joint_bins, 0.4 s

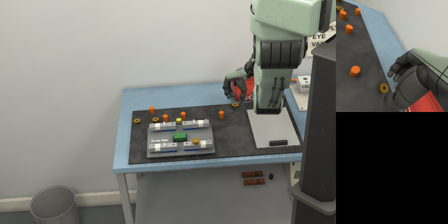R joints 52 31 60 29 -68 -54, 565 -443 65, -1 0 -100, 100 -5 -1, 40, tips 19 27 148, 30 86 150, 8 86 150, -13 48 80. Torso joints 740. Base. Camera -502 911 1222, 61 -54 -58, -70 -71 -8

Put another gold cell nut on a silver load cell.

128 129 124 128 131 127 89 128 128 128 128 128 128 128 128 128 128 128 128 128 128 128 128
